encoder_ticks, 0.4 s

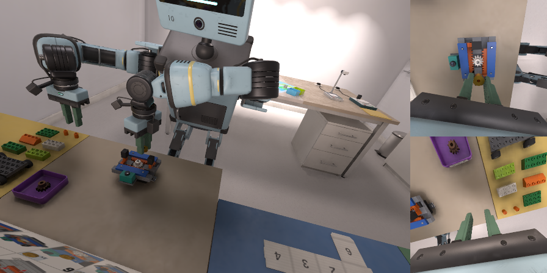R joints 131 77 -87 123 96 -96 51, 423 -370 141, 0 0 -100, -8 -100 0, 27. L joints 145 -4 -105 86 -68 76 160, 452 -100 129, -1 0 -100, -97 26 1, 23. Torso joints 269. Base. Camera 923 126 514, -85 -7 -52, -18 97 17
3537,2924,1061,3445,3137,951,2624,27,3693,1998,855,3023,1269,2914,3865,23,269,0,0,2048

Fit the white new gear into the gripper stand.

3538,2924,1061,3446,3136,951,2624,27,3654,1952,830,2979,1242,2884,3872,0,269,0,0,2048
